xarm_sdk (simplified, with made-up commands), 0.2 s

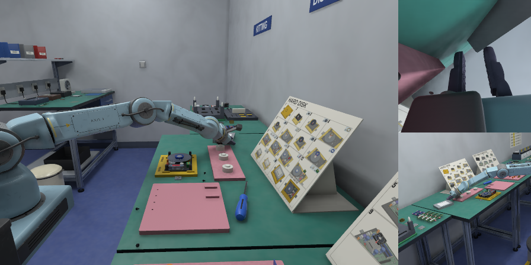R 589 -698 840, 52 -66 -54, 84 27 48, 24. Base. Camera -508 -496 1219, 96 -3 -29, -3 -100 0
arm.set_servo_cartesian([589.0, -698.4, 839.5, 138.7, 43.6, 76.5])
arm.set_gripper_position(282)
base.move(0.0, 0.0, 0.0)

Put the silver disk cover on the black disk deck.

arm.set_servo_cartesian([590.9, -671.1, 838.0, 141.0, 41.1, 78.5])
arm.set_gripper_position(279)
